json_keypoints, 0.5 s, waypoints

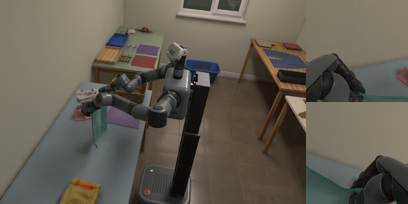R 539 54 1088, 15 18 -97, 97 -22 11, 0, tips 16 37 124, 24 52 125, 6 50 125, -13 47 121. L 550 256 1144, 6 -48 -88, -98 -19 4, 0, tips 12 -37 123, 23 -47 124, 6 -52 126, -13 -48 121. Base. Camera 62 1423 2098, 7 -82 -57, -98 -15 9
{"right": {"points": [520.8, 32.5, 1204.4, 529.3, 56.6, 1086.8, 548.7, 52.2, 1089.0], "thumb": [16.4, 37.5, 124.3], "index": [23.9, 51.5, 125.2], "middle": [5.6, 49.6, 125.4], "ring": [-12.6, 47.4, 121.3]}, "left": {"points": [542.7, 312.8, 1249.4, 540.0, 253.8, 1144.5, 559.6, 257.7, 1143.7], "thumb": [12.3, -36.9, 123.3], "index": [23.5, -47.0, 123.8], "middle": [5.6, -52.4, 126.2], "ring": [-12.6, -47.9, 121.0]}, "base": [0.0, 0.0, 0.000]}

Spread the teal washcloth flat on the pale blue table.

{"right": {"points": [531.4, 43.2, 1210.8, 525.5, 49.7, 1090.8, 545.4, 48.5, 1091.4], "thumb": [21.6, 71.5, 108.1], "index": [21.8, 32.2, 116.1], "middle": [5.6, 38.7, 119.1], "ring": [-12.2, 48.1, 120.5]}, "left": {"points": [535.1, 326.9, 1205.0, 525.8, 258.9, 1106.0, 545.8, 259.8, 1105.6], "thumb": [20.8, -67.5, 109.4], "index": [21.8, -30.4, 115.4], "middle": [5.6, -39.7, 120.0], "ring": [-13.2, -48.6, 121.0]}}
